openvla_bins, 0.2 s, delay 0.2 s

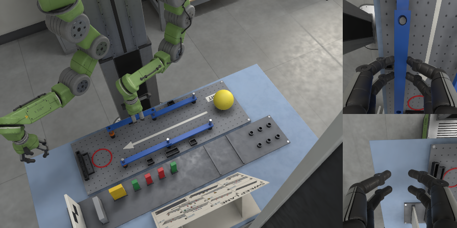R -569 172 1316, 5 52 85, 90 -39 18, 32, tips 18 -24 146, 18 24 147, -18 24 146, -18 -25 147. L -167 13 1460, 4 51 86, 43 77 -48, 17, tips 18 18 146, 18 -16 146, -18 -16 146, -18 18 146. Base. Camera 1325, -5 -52 -85

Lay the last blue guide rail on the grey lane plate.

128 128 128 128 128 128 65 128 128 128 128 128 128 128 128 128 128 128 128 128 129 130 128 128 128 5 128 128 128 128 128 128 128 128 128 128 128 128 128 128 128
